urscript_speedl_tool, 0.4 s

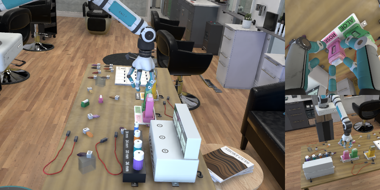R 37 528 1289, -2 100 0, 100 2 -2, 55, tips 0 -36 146, 38 -12 146, 21 28 146, -21 28 146, -39 -13 146. Camera 703, 3 41 91, 100 -8 0

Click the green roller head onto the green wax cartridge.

speedl(in_tool([0.069, -0.225, 0.039, -0.02, 0.00, 0.29]), a=5)
rq_move(166)
set_thumb([0.000, 0.000, 0.000])
set_index([-0.010, 0.003, 0.000])
set_middle([0.000, 0.000, 0.000])
set_ring([0.000, 0.000, 0.000])
set_little([0.006, 0.003, 0.000])
